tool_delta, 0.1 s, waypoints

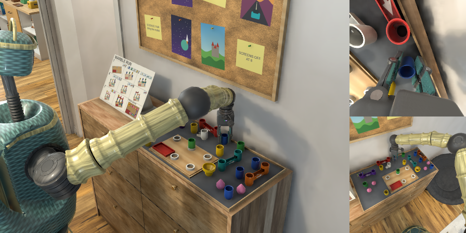R 224 987 1509, 0 100 0, 100 0 -6, 34. Base. Camera 1026, -1 49 87, 100 3 0

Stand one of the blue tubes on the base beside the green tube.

R499490480500500501466 B500500500
